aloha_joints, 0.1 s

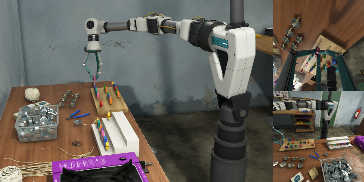R joints 103 87 -104 51 -66 91 -29, 440 -678 93, 7 33 -94, -99 14 -3, 4, tips 0 -13 198, 2 3 198, -8 5 198. Torso joints 255. Base. Camera 894 1190 647, -33 -89 -31, -94 35 0
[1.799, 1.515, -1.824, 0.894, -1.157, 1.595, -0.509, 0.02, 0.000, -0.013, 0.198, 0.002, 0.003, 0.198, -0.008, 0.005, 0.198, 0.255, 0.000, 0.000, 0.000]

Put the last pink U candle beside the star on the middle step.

[1.870, 1.504, -1.754, 0.991, -1.249, 1.724, -0.538, 0.00, 0.000, -0.007, 0.197, -0.003, -0.002, 0.195, -0.004, 0.002, 0.196, 0.255, 0.000, 0.000, 0.000]
